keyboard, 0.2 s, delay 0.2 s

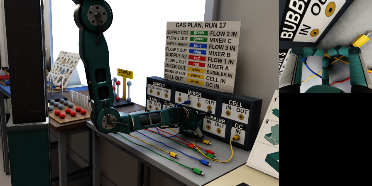R 278 442 1148, 48 74 46, -48 66 -57, 15, tips 0 -12 136, 13 8 136, -17 10 135. Base. Camera 456, 1 22 98, 100 -3 0

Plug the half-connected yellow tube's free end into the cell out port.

> r1 x15
